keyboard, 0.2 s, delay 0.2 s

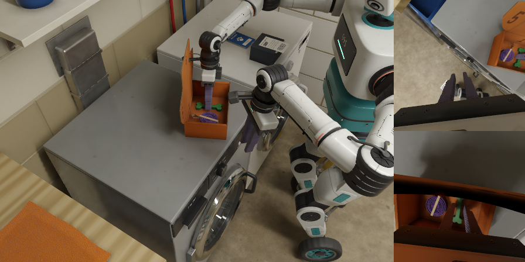R 31 939 954, -1 98 -17, 11 17 98, 27. L 138 801 643, -14 99 1, -27 -5 96, 23. Base. Camera 962, -1 75 66, 100 1 0

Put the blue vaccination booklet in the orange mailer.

R> r21
